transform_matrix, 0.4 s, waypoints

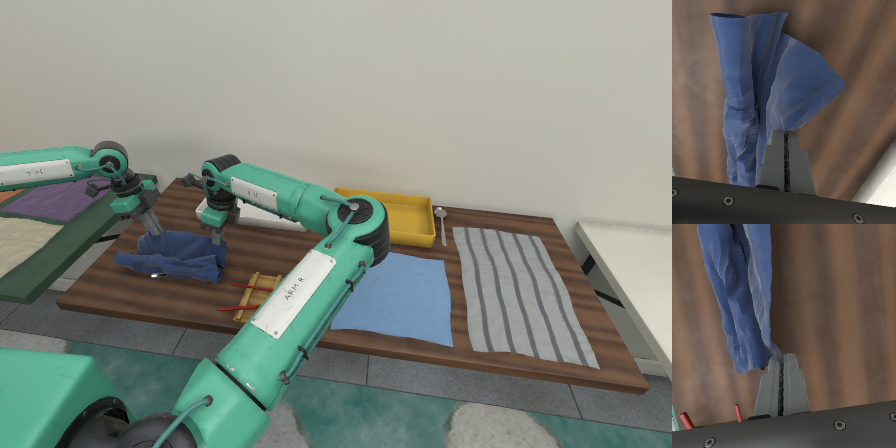R 620 -88 94, 1 24 -97, 100 -7 -1, 2. L 632 83 98, -2 -24 -97, 100 -7 0, 2. Base. Camera -41 -431 698, 78 4 -62, 8 -100 4
right matrix: 0.071 0.997 0.007 0.620 0.969 -0.070 0.238 -0.088 0.238 -0.010 -0.971 0.094; gripper: 0.002
left matrix: 0.067 0.998 -0.021 0.632 0.967 -0.070 -0.244 0.083 -0.245 -0.004 -0.969 0.098; gripper: 0.002
base: 0.000 0.000 0.000

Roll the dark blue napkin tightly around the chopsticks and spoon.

right matrix: 0.066 0.998 0.011 0.625 0.969 -0.066 0.236 -0.087 0.237 -0.005 -0.972 0.121; gripper: 0.003
left matrix: 0.067 0.998 -0.020 0.635 0.967 -0.070 -0.243 0.084 -0.244 -0.004 -0.970 0.123; gripper: 0.003
